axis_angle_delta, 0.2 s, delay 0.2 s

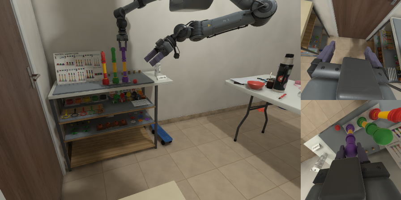R 406 -369 1137, 2 0 -100, 98 -22 2, 38. L 357 321 1162, 78 0 -62, 0 -100 0, 94. Base. Camera 587 1146 1326, -25 -88 -41, -96 27 0

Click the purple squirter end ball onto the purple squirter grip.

right position: 0.0 0.0 2.4; rotation: 0.61 0.79 0.01 1.1; gripper: 2.8
left position: 0.0 0.0 0.0
base: 0.0 0.0 0.0
